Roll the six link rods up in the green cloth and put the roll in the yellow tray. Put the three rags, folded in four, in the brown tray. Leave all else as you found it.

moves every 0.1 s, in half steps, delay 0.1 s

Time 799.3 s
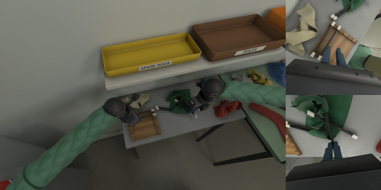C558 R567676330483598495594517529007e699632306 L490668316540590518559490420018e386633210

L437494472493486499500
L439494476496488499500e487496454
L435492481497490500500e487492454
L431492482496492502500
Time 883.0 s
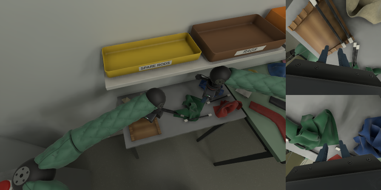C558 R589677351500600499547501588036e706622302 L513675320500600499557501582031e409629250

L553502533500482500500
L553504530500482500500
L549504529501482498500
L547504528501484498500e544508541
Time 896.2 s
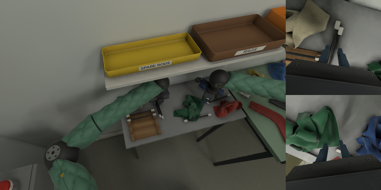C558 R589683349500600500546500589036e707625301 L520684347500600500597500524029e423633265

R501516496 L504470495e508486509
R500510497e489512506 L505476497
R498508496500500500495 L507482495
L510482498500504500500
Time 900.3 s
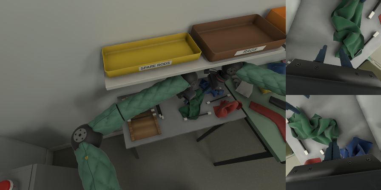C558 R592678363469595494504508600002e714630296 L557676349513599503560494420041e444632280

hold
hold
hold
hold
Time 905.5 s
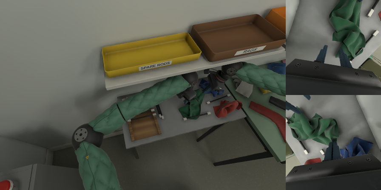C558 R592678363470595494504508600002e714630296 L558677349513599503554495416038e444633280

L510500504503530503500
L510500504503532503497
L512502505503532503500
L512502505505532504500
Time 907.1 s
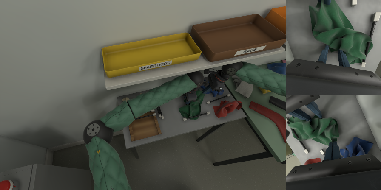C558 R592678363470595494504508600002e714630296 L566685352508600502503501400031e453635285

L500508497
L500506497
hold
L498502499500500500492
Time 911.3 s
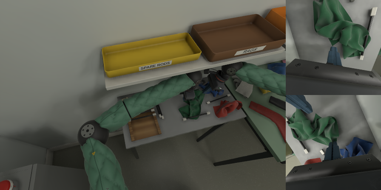C558 R592678363470595494504508600002e714631296 L562680352508600502502502400000e450632283

L509520502
L510522504
L509522502
L507518501
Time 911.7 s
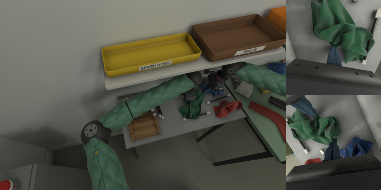C558 R592678363470595494504508600002e714631296 L564684353508600502502502400000e452634284

L503512500
L501508498
L495502496
L490502496
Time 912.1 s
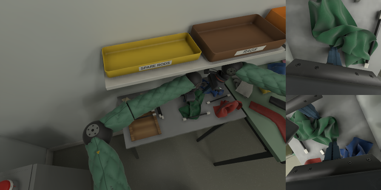C558 R592678363469595494504508600002e714631296 L564686353508600502502502400000e452636284

L480502496
L473502495
L467502495
L464502495
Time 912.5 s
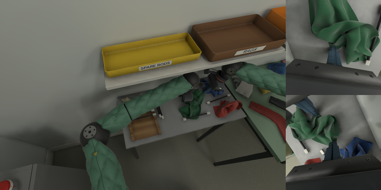C558 R592678363469595494504508600002e714631296 L559686352508600502502502400000e449636282

L464502495e482504490
L467502495
L471502496
L480500496
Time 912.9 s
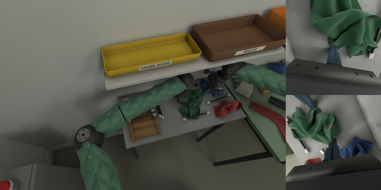C558 R592678363470595494504508600002e714631296 L553686352508600502502502400000e444635280

L487496497
L493490496
L495482496
L495476496500500500510
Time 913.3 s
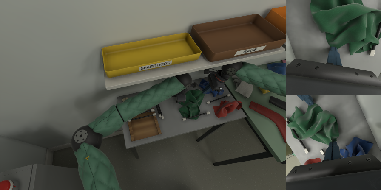C558 R592678363470595494504508600002e714631296 L552685352508600502502502400000e443635279

L497478497500496500508
L498482496499492502511
L501486496499484502500
L500486494497478503511
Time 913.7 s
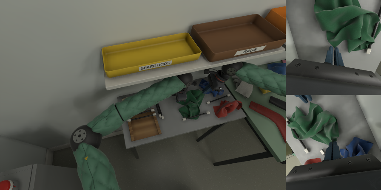C558 R592678363470595494504508600002e714631296 L552682351507600502508501400006e443633279

L498486496499472504500
L500486494498468506506e512488508
L500488494498466506500
L500488494498466506506
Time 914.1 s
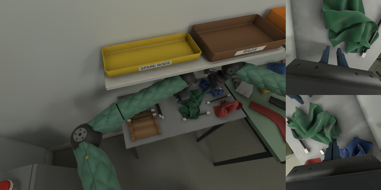C558 R592678363470595494504508600002e714631296 L552680351504600502527501404023e444631280

L500488494499468504500
L499492492497470503505
L500492494497474503500
L498494496499482502500
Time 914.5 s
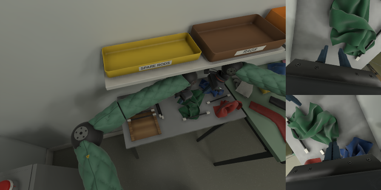C558 R592678363470595494504508600002e714632296 L552678350500600500550500413034e445629281

L500494497
hold
L500496497500500500500
hold
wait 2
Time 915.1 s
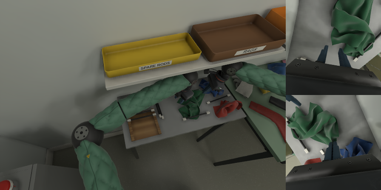C558 R592678363470595494504508600002e714632296 L552678350500600500553500415034e446629281

Re491494508 L504504498500490500500e510502504
L510510498500480500500
L513514498502474501500
L513520498500470500500
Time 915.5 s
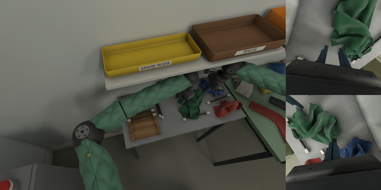C558 R592677363470595494504508600002e714630296 L553680350500600500561500421034e447628281

L514518499500470500500
L514518499500470500500
L513516498500476500500
L507514498501484498500
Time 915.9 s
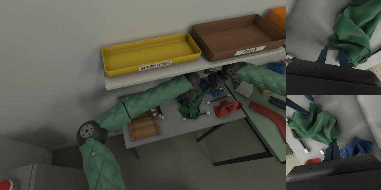C558 R592678363470595494504508600002e714630296 L557685350499600500577500436034e449632283

L504510498
L500506497
L500504497500500500500
L498502499
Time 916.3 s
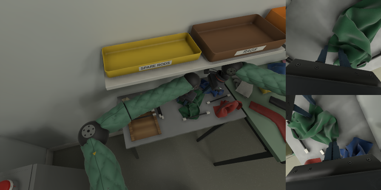C558 R592678363470595494504508600002e714630296 L557687350500600500579500439034e450633283

L498502499500500500492
hold
hold
hold
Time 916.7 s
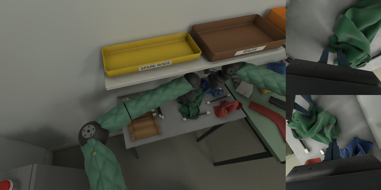C558 R592678363469595494504508600002e714630296 L557687350500600500579500439026e450633283

L498502499500500500494
hold
L498502499500500500494
hold
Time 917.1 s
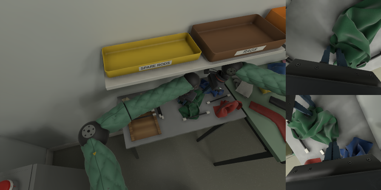C558 R592678363470595494504508600002e714630296 L557687350500600500579500439014e450633283

L498502496500500500495
hold
hold
L498502499500500500497
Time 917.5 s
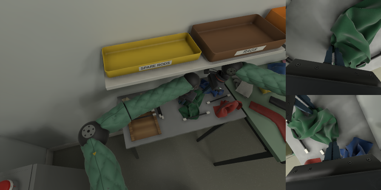C558 R592678363470595494504508600002e714630296 L557687350500600500580500439009e450633283

hold
L498502499500500500495
hold
hold
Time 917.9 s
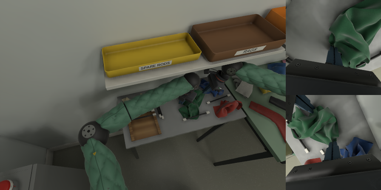C558 R592678363470595494504508600002e714630296 L557687350500600500580500439002e450633283

hold
hold
L494498498502510501500
L493492496502520501500
L488484495500528500500
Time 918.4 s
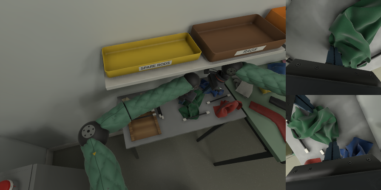C558 R592678363469595494504508600002e714630296 L557687350500600500577501436002e450633283

L488478495500532500500e502490501
L488474495500536500500
L488474495500538500500
L487476494500536500500
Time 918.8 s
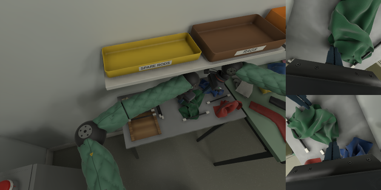C558 R592678363470595494504508600002e714630296 L555683349500600500560501420002e448630282

L487480497500532500500
L490482496500526500500
L493486496500520500500
L495490496500512500500
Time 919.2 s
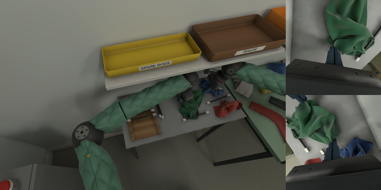C558 R592678363470595494504508600002e714630296 L553679349500600500541501409002e446629281

hold
hold
hold
hold
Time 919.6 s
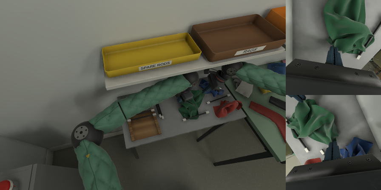C558 R592678363470595494504508600002e714630296 L552678349500600500538500407002e446628281

hold
hold
hold
hold
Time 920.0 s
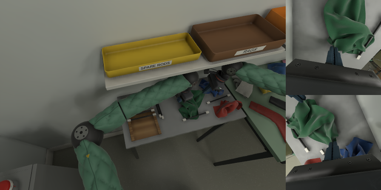C558 R592678363470595494504508600002e714630296 L552678349500600500538500408002e446628281

hold
R495494493507496495500 L490494494504502501500
R491492487512492492500 L484492488510506504500
R486488483519490487500 L476488485515508505500
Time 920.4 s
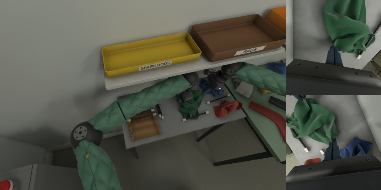C558 R592678362471596496502505600002e714630296 L551678348499600502537503407002e445628280

R486488480523488486500 L472486484515508505500e475490486
R486488480526486485500 L468484482516508506500e469488481
R486486477527486484500 L467484480519508506500e469488478
R484484476527486484500 L466484478520508507500
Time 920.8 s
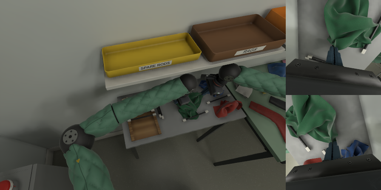C558 R589675358482598512492486599002e713626297 L545675344495599516530517406002e436624275

R484484476527486484500 L467484480519508506500
R486478477526486485500 L472478481519508506500
R490484475523490488500 L474482478519508506500
R494482476521492491500 L480480480518506507500
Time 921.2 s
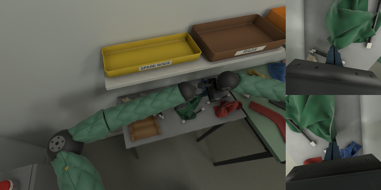C558 R586673354489596527482472594002e711624298 L539673341493596528525529408002e431622271

R496478478520494496500e504488498 L484478481516504506500
R498476477516498500500 L491476479513502503500
R503472476514498502500 L494472476513500503500
R507472477511500502500 L497472476511500502500
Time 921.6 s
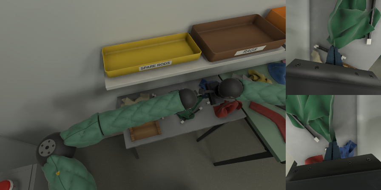C558 R586668349490591540478459589002e713621296 L537668337490591539521541411002e426618267

R508464478511500502500 L498466475511500502500
R508462475510500504500 L499462473510500504500
R508458472510500504500 L501458472510500504500
R511456475510500504500 L502456473510500504500
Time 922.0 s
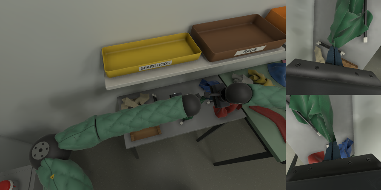C558 R588662345489588546479453586002e716620294 L537662332488588545521547414002e424615265

R508454475510500501500 L499456473511500502500
R507456477509500502500 L501456474509500502500
R507456480507500501500 L501456474507500501500
R509456481507500501500e508484491 L501456477507500501500
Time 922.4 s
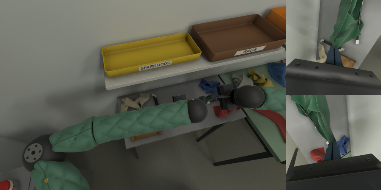C558 R590652340487585552480447582002e720617290 L537652326487584552520554418002e424609264

R506456481507500501500 L501456480507500501500
R502456483 L500456482506500502500e503476497
R502456486504500501500 L500456484504500501500e503476497
R502454486504500501500 L499456486504500501500e503478497
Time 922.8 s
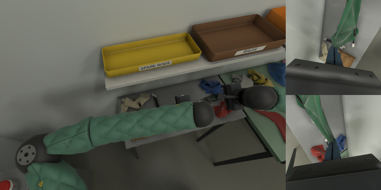C558 R591645337486583554480444580002e722613289 L538645323486582555519557420002e423605263

R503452484504500501500 L500452484504500501500
R502452486504500501500 L500452484504500501500
R503450487504500501500 L502450486504500501500
R502452489504500501500 L500454487
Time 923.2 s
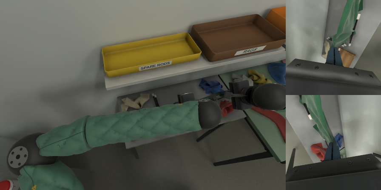C558 R592634334485581557481441578002e723609287 L538634320486580558519559422002e424599261

R502454489 L500456487503500500500
R501460490503500500500 L499458489503500500500
R501462490 L499462492504500501500
R499470492503500500500 L499470492
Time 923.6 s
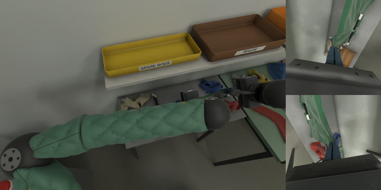C558 R593627332485580559481440577002e723607287 L538627319485580559519561423002e424595261

R499474492503500500500 L501476493
L500486494
hold
hold
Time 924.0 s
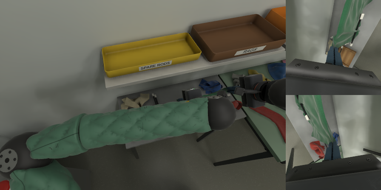C558 R593623331485579560481439577002e723605286 L538623318485579560518561423002e424593260

R498496499
hold
hold
hold
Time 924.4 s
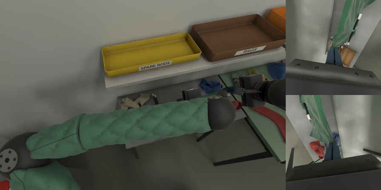C558 R593623332485579560481439577002e723605286 L538623318485579560518561423002e424593260

hold
hold
hold
hold
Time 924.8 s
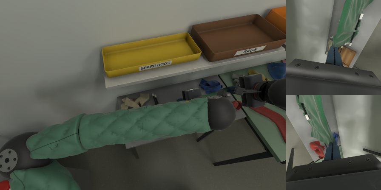C558 R593623332485579560481439577002e723605286 L538623318485579560518561423002e424593260

hold
hold
hold
hold
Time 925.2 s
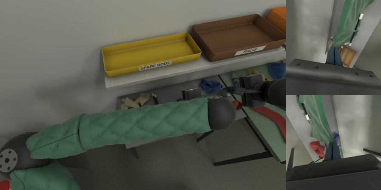C558 R593623332485579560481439577002e723605286 L538623318485579560518561423002e424593260

hold
hold
hold
hold
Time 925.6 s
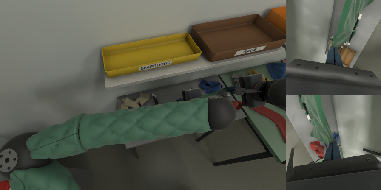C558 R593623332485579560481439577002e723605286 L538623318485579560518561423002e424593260

hold
hold
hold
hold
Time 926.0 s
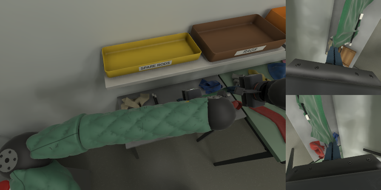C558 R593623332485579560481439577002e723605286 L538623318485579560518561423002e424593260

hold
hold
hold
hold
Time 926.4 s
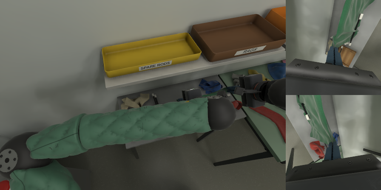C558 R593623332485579560481439577002e723605286 L538623318485579560518561423002e424593260

hold
hold
hold
hold
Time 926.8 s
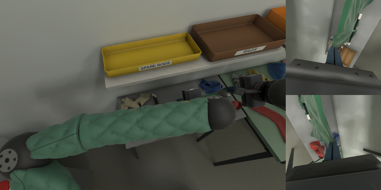C558 R593623332485579560481439577002e723605286 L538623318485579560518561423002e424593260

hold
hold
hold
hold
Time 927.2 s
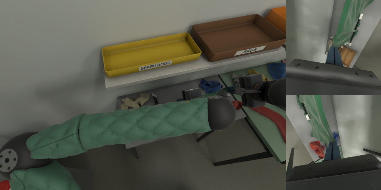C558 R593623332485579560481439577002e723605286 L538623318485579560518561423002e424593260

hold
hold
R502498486497500500500e500496497 L502498486497500497500
R507500474491500498500 L504500474491500498500e502500501
R511500462487500497500 L507500464489500498500
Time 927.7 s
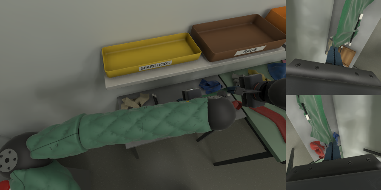C558 R593624330485580558481440578002e724604285 L539624316486580558519560422002e424593260

R513502458485500495500 L510502458487500497500
R513504458485500495500 L511506457485500495500
R510504461487500497500 L508506460485500495500
R508504470489500498500 L506504468489500498500
